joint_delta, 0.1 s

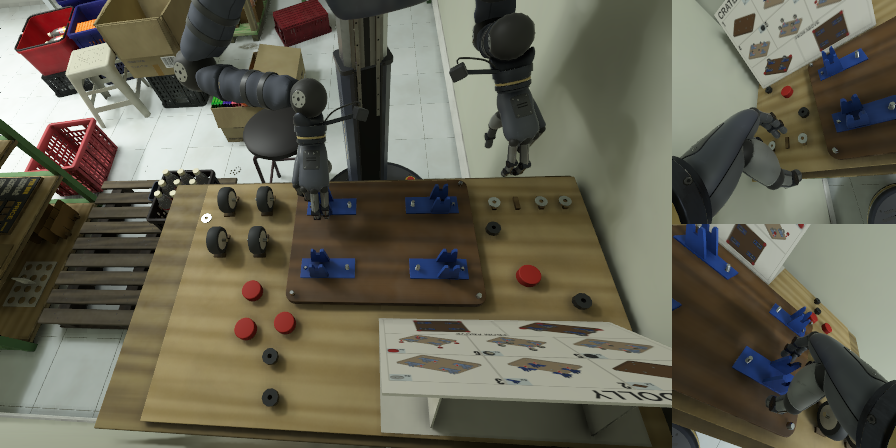R joints -13 41 -31 133 -9 -81 66, 352 -232 912, 1 -1 -100, 95 -31 2, 66, tips 15 6 124, 21 87 126, 4 86 126, -9 33 67, -19 34 61. L joints -3 12 -23 131 -7 -92 26, 408 139 973, -2 1 -100, -100 -2 2, 63, tips 15 -8 124, 21 -85 125, 4 -86 125, -9 -33 67, -20 -34 61. Torso joints 841. Camera 801 -253 1548, -51 4 -86, 25 96 -11

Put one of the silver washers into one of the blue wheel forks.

R500500500500500500500497t500502500i500499500m500499500r500500500l501500500 L500500500500500500500501t500501500i500500500m500500500r500500500l501500500
